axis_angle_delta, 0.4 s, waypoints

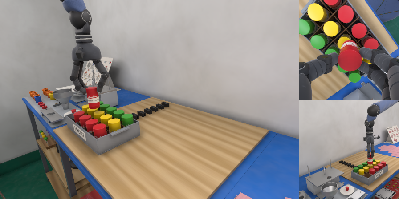R 542 102 210, 0 0 -100, -82 57 0, 36, tips 0 -30 176, 15 29 178, -15 28 178. Base. Camera 373 -635 388, 49 81 -32, 85 -53 -5

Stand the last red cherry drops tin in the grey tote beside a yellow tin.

position: -7.1 9.6 -1.7; rotation: 0.77 0.64 0.06 0.4; gripper: 2.2; thumb: 0.0 1.2 -0.4; index: 0.0 -1.1 -0.3; middle: 0.0 -1.0 -0.2
base: 0.0 0.0 0.0
